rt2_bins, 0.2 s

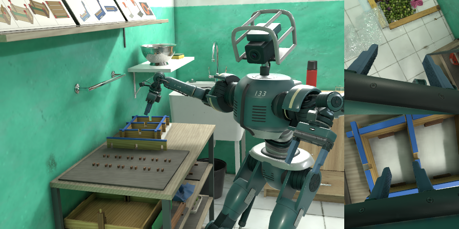R 156 -725 141, 25 -27 -93, -72 -70 1, 40. L 339 415 228, 55 -1 -83, -2 -100 1, 84. Base. Camera 1273 1058 681, -57 -78 -26, -80 59 -3

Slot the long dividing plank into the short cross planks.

0 143 162 132 129 129 125 161 128 128 128 128 128 128 60 128 128 128
